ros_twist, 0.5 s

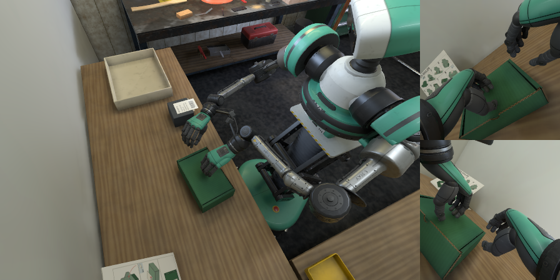R 540 -153 120, 50 39 -77, 65 41 64, 30, tips 15 24 124, 21 70 125, 5 69 125, -13 70 121, -27 72 109. L 512 -36 94, 26 2 -97, -96 -7 -26, 28, tips 15 -27 124, 21 -70 125, 4 -69 126, -12 -69 121, -27 -72 110. Base. Camera 681 317 867, -24 -51 -83, -92 38 3

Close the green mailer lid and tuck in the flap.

right_twist: {linear: {x: 0.000, y: 0.000, z: 0.001}, angular: {x: 0.00, y: 0.00, z: 0.00}}
right_gripper: {position: 0.030}
right_thumb: {thumb_x: 0.000, thumb_y: 0.000, thumb_z: 0.000}
right_index: {index_x: 0.000, index_y: 0.000, index_z: 0.000}
right_middle: {middle_x: 0.000, middle_y: 0.000, middle_z: 0.000}
right_ring: {ring_x: 0.000, ring_y: 0.000, ring_z: 0.000}
right_little: {little_x: 0.000, little_y: 0.000, little_z: 0.000}
left_twist: {linear: {x: 0.009, y: -0.001, z: 0.093}, angular: {x: 0.01, y: -0.05, z: 0.00}}
left_gripper: {position: 0.032}
left_thumb: {thumb_x: 0.001, thumb_y: -0.005, thumb_z: 0.000}
left_index: {index_x: 0.000, index_y: 0.000, index_z: 0.000}
left_middle: {middle_x: 0.000, middle_y: 0.000, middle_z: 0.000}
left_ring: {ring_x: 0.000, ring_y: 0.000, ring_z: 0.000}
left_little: {little_x: 0.000, little_y: 0.000, little_z: 0.000}
cmd_vel: {linear: {x: 0.000, y: 0.000}, angular: {z: 0.000}}
